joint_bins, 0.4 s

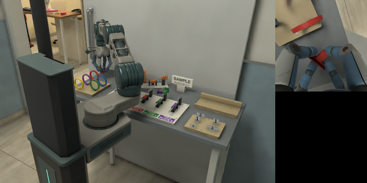R joints 6 -69 52 52 0 76 32, 465 439 72, 0 0 -100, 86 51 0, 29, tips 0 -24 157, 26 0 160, 0 24 157, -25 0 159. Torso joints 573. Base. Camera -541 -725 682, 68 58 -45, 65 -76 1

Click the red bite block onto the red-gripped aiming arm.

179 88 90 171 132 123 62 46 128 128 128 128 128 128 128 128 128 128 128 128 128 128 128 128
